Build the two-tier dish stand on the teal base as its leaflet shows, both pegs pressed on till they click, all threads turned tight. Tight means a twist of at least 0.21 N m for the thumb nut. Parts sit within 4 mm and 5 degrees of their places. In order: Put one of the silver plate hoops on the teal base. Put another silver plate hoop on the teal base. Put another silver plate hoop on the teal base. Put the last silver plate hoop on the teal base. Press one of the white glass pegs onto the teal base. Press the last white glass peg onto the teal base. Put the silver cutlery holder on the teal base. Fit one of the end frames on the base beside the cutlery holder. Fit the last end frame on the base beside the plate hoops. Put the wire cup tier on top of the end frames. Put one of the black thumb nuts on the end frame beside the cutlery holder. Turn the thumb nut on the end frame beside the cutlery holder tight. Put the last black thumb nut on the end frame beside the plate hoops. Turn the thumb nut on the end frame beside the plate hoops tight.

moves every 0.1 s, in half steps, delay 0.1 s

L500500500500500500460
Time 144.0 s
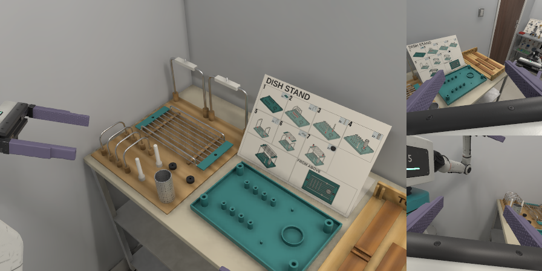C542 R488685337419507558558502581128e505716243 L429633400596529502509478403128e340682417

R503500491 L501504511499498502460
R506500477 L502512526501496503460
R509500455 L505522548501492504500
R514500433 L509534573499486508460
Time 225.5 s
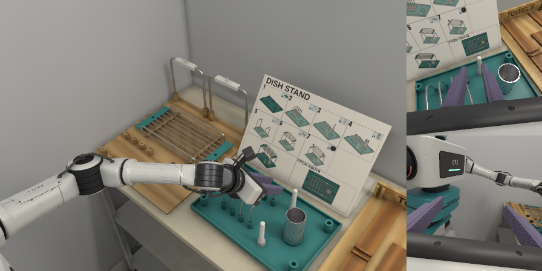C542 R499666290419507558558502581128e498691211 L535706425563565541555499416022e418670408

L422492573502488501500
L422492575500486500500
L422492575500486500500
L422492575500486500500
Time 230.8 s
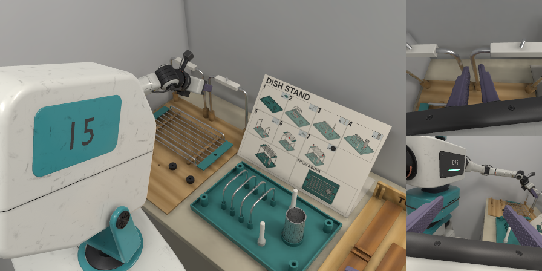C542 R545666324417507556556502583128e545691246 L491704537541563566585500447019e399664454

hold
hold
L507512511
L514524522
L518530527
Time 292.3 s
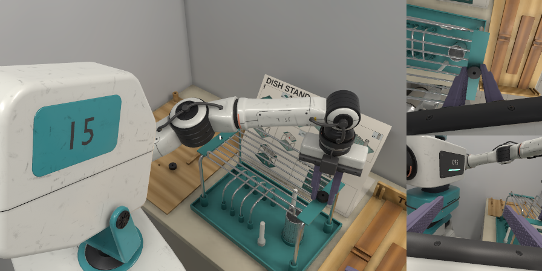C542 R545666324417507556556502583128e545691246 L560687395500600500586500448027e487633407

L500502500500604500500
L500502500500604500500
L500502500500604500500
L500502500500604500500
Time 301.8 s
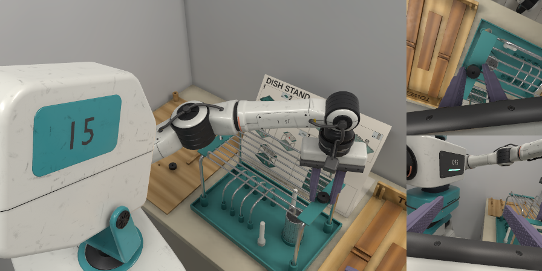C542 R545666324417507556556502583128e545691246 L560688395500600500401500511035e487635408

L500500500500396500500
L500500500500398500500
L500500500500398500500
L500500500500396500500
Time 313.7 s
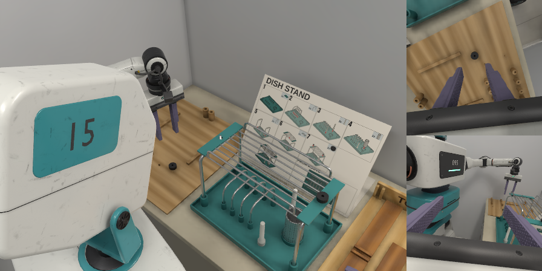C542 R545666324417507556556502583128e545691246 L459708478500600500417500444048e389647451

L500602500500478500500
L500594500501482498500
L500582500501484498500
L500560500502488501500
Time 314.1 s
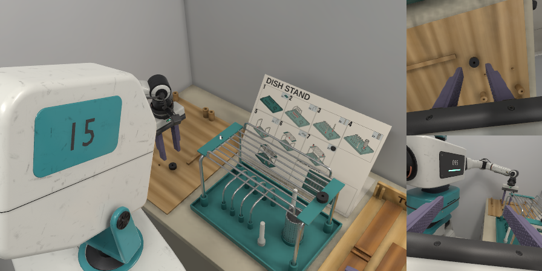C542 R545666324417507556556502583128e545691246 L458729478500600500427500432048e389651451

L502538501500492500500
L500518500501496498500
hold
hold
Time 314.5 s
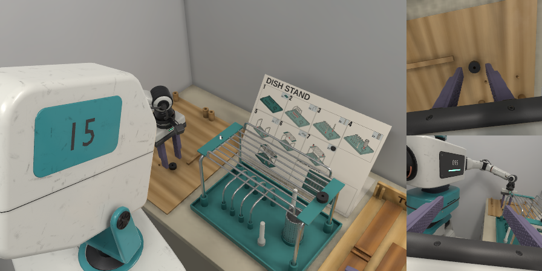C542 R545666324417507556556502583128e546691246 L459737478500600500431500428048e390653452

L500498500500500500500
L500502500
L500512500
L500524500
L502530501
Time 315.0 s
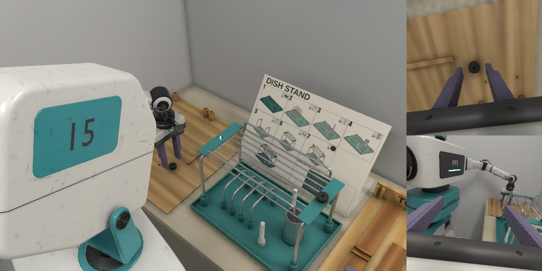C542 R545666324417507556556502583128e546691246 L458738478500600500431500428048e390653452

L502528501
L500518500
L498508499
L500504500
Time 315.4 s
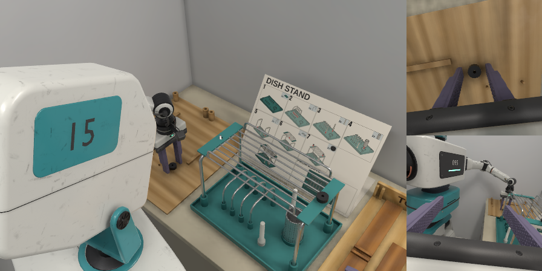C542 R545666324417507556556502583128e546691246 L459743478500600500431500428048e391654452

hold
hold
L500498500500500500460
L500498500500500500460
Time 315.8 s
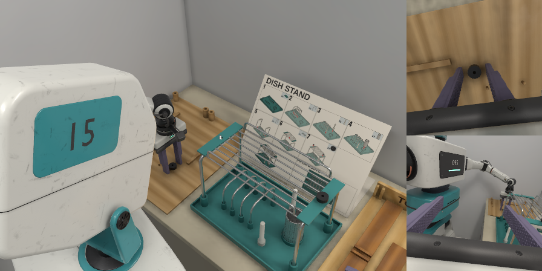C542 R545666324417507556556502583128e546691246 L459744478500600500431500428048e391654452

L500500500500500500460
L500500500500500500460
L500500500500500500473
hold
L501498498
L501484498500498500500
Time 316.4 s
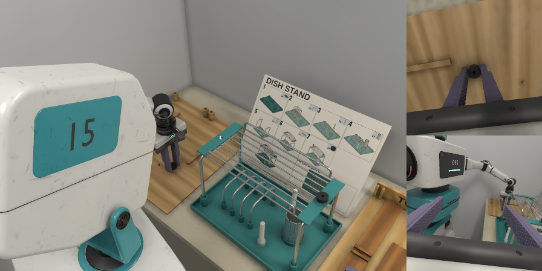C542 R545666324417507556556502583128e546691246 L459744478500600500431500428027e391654452

L503464499500496500500e496488501
L511438493500486500500e499484497
L520418490500474500500e504482499
L523406487499468502500
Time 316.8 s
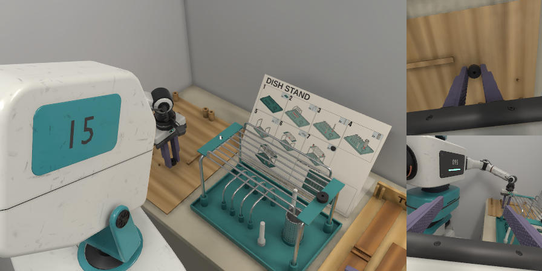C542 R545666324417507556556502583128e545691246 L460736477501600500435501424027e391652452

L527400484499466502500
L527398482500464500500
L527400484498464499500
L524406485497468501500
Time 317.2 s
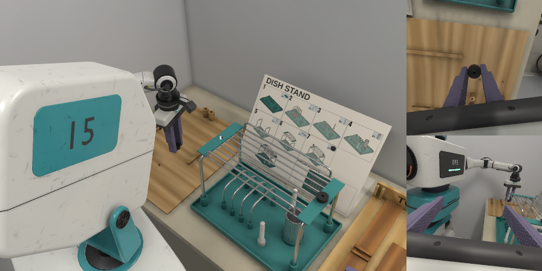C542 R545666324417507556556502583128e545691246 L465714474500600501457501410027e393648452

L523416487499472502500
L518438489500478500500e520476503
L511460493500486500500e513480500
L503482497
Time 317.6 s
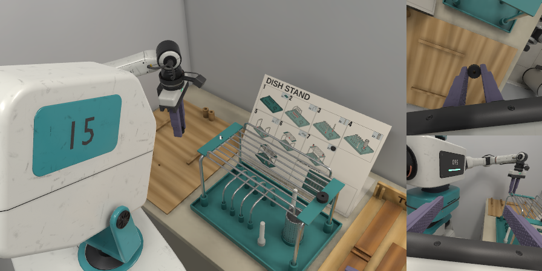C542 R545666324417507556556502583128e545691246 L470696471500600500477500403027e399643454

L500496500500498500500
L502500501
hold
L500498500
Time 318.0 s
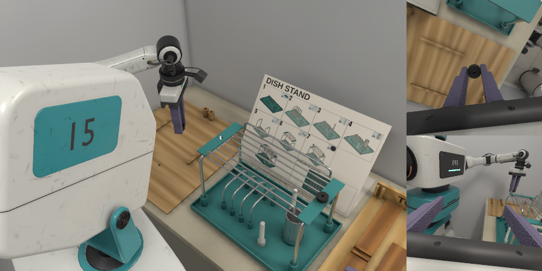C542 R545666324417507556556502583128e545691246 L471693471500600500480500402027e399641454

L500488500500496500500
L503476499500490500500
L511464493500482500500
L522456486500476500500
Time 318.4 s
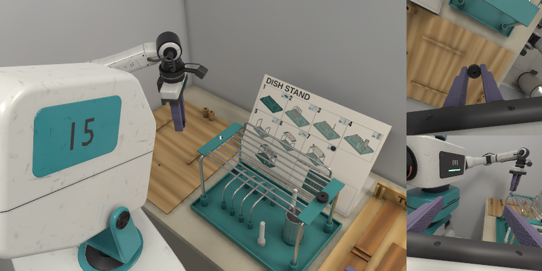C542 R545666324417507556556502583128e545691246 L471689470500600500486500401027e400641454

L539458477500470500500
L553464467499468502500
L563472462499466502500
L568476460500466500500
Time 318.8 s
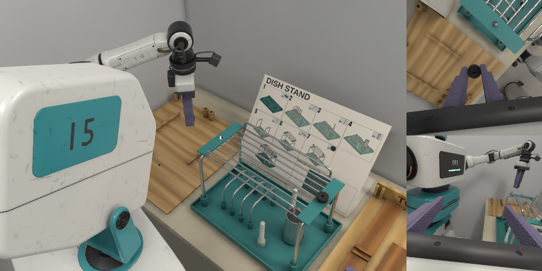C542 R545666324417507556556502583128e545691246 L481681465500600500509500400027e409636454

L571484459501468498500e559470493
L567494459501468498500
L556508466501472498500
L544520475500480500500
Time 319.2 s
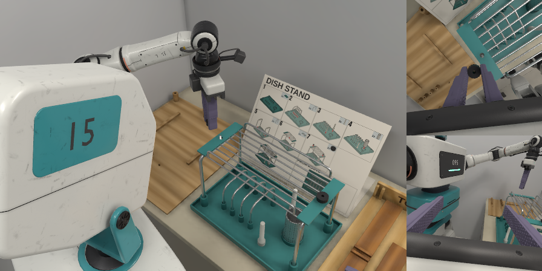C542 R545666324417507556556502583128e545691246 L496678456500600500534500406027e422630453

L526522486500488500500
L511522493
L503514497
hold
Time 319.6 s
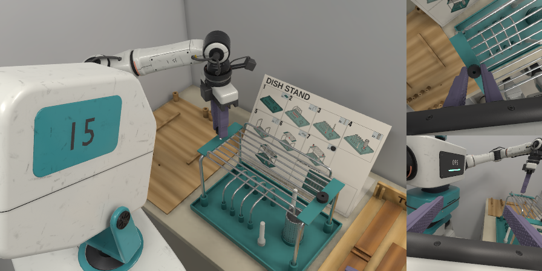C542 R545666324417507556556502583128e545691246 L501683453499600500541500409027e428630452

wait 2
L498502499
L497506501
L497508501500498500500
L498510499
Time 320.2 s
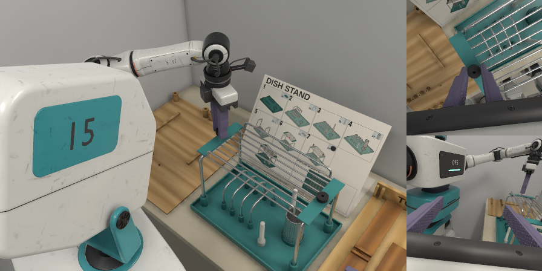C542 R545666324417507556556502583128e545691246 L501683453500600500541500409027e428631453

L500512500
L500512500
L500510500
hold
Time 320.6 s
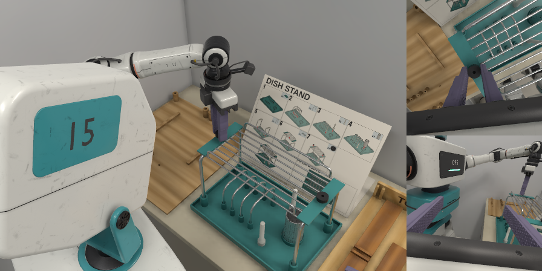C542 R545666324417507556556502583128e545691246 L501686453500600500541500409027e427632453

hold
L500504500500508500500
L500504500500542500500
L500504500500578500500
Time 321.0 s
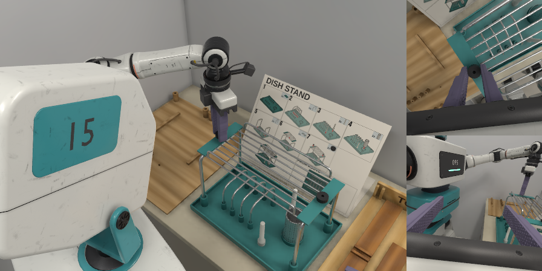C542 R545666324417507556556502583128e545691246 L501686453500600500535500406027e427632453

L500504500500594500500
L500504500500598500500e497504501
L500504500498600499500
L500504500500600500500
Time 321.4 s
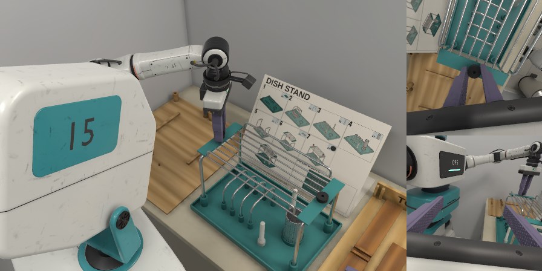C542 R545666324417507556556502583128e545691246 L501686453500600500466500406027e427633453

L500504500500598500500
L500504500500598500500
L498504499500598500500
L498504499499600502500e500502500
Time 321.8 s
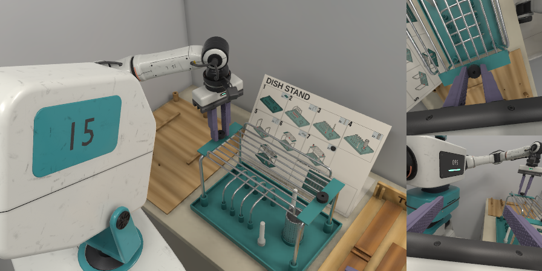C542 R545666324417507556556502583128e545691246 L501686453500600500411500454027e427635454

L498504499499600502500
L499504497500598500500
L498504499500598500500
L498504499499600502500
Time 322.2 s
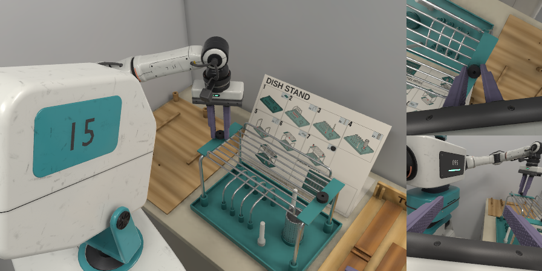C542 R545666324417507556556502583128e545691246 L501686453501600500404500527027e428636454

L498504499499600502500e502502501
L498504499500592500510
L498504499500556500508
L498504499501520503500
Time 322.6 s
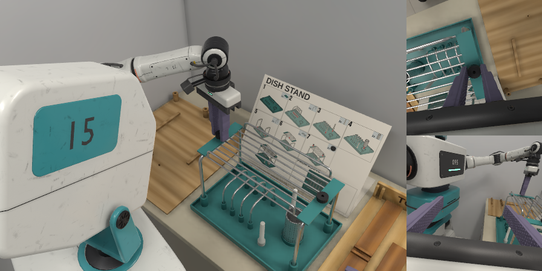C542 R545666324417507556556502583128e545691246 L501686453501600500443501582027e428637454

hold
L501500498500492500500
L500500500500454500500
L500500500500414500500
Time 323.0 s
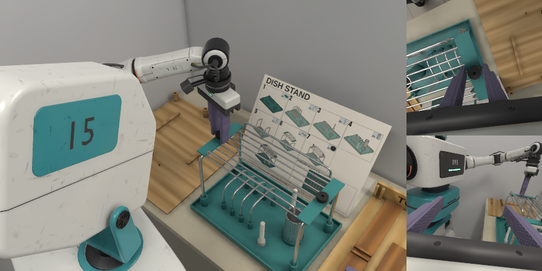C542 R545666324417507556556502583128e545691246 L501687453500600500440500580035e428637454

L502498501500396500500
L502498501500392500500e499490497
L500500500500392500500
L498500499500392500500
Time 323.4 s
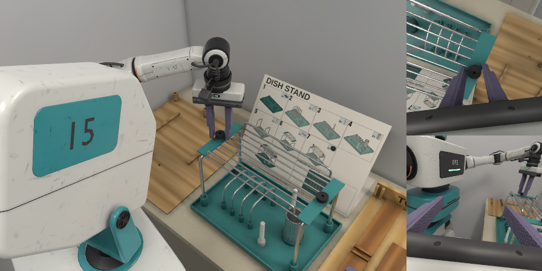C542 R545666324417507556556502583128e545691246 L501687453499600500401499513035e428636454

L500500500500392500500
L500500500500392500500e496490499
L500500500500392500500
L500500500501392498500
